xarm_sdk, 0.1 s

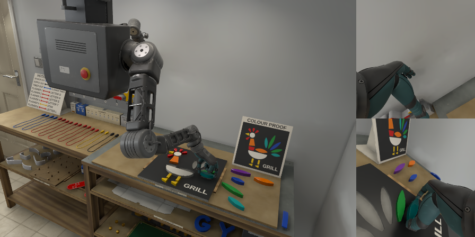R 211 -497 50, -1 0 -100, 3 -100 0, 40, tips 15 10 125, 15 86 125, 7 44 63, -10 42 56. L 540 61 481, 0 0 -100, -100 0 0, 96, tips 15 12 123, 21 -106 124, 4 -106 125, -13 -107 122. Base. Camera -760 -721 737, 85 35 -38, 41 -91 7
right.set_servo_cartesian([210.6, -497.3, 49.5, 179.9, 0.3, 2.0])
right.set_gripper_position(352)
right.move_thumb(15.2, 10.1, 124.6)
right.move_index(15.0, 85.8, 125.4)
right.move_middle(6.6, 43.9, 62.8)
right.move_ring(-9.9, 42.2, 56.2)
left.set_servo_cartesian([540.3, 61.2, 481.2, 180.0, 0.0, -90.0])
left.set_gripper_position(850)
left.move_thumb(15.1, 12.0, 123.1)
left.move_index(21.1, -105.7, 124.2)
left.move_middle(4.0, -106.2, 125.3)
left.move_ring(-12.5, -106.9, 121.6)
base.move(0.0, 0.0, 0.0)

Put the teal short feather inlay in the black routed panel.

right.set_servo_cartesian([212.9, -494.9, 47.4, 180.5, 0.4, 2.4])
right.set_gripper_position(220)
right.move_thumb(15.6, 24.3, 123.5)
right.move_index(16.0, 71.5, 124.7)
right.move_middle(6.7, 43.9, 62.7)
right.move_ring(-9.9, 41.8, 56.7)
left.set_servo_cartesian([540.7, 61.1, 481.4, 180.0, 0.0, -90.0])
base.move(0.0, 0.2, 0.0)
